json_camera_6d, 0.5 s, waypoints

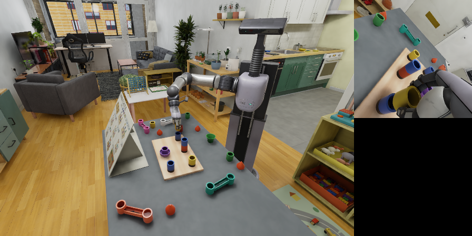R 4 46 985, 1 87 50, 14 49 -86, 26, tips 13 19 104, 20 58 105, 5 57 105, -8 35 47. Base. Camera 636, 0 -87 -49
{"arm": {"position": [0.004, 0.046, 0.985], "rotation": [0.989, -0.079, 0.121, 0.144, 0.492, -0.859], "gripper": 0.026, "thumb": [0.013, 0.019, 0.104], "index": [0.020, 0.058, 0.105], "middle": [0.005, 0.057, 0.105], "ring": [-0.008, 0.035, 0.047]}, "base": [0.000, 0.000, 0.000]}

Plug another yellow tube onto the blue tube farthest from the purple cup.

{"arm": {"position": [0.002, 0.050, 0.978], "rotation": [0.990, -0.070, 0.125, 0.143, 0.486, -0.862], "gripper": 0.012, "thumb": [0.015, 0.043, 0.096], "index": [0.018, 0.046, 0.101], "middle": [0.005, 0.046, 0.101], "ring": [-0.008, 0.035, 0.047]}, "base": [0.000, 0.000, 0.000]}
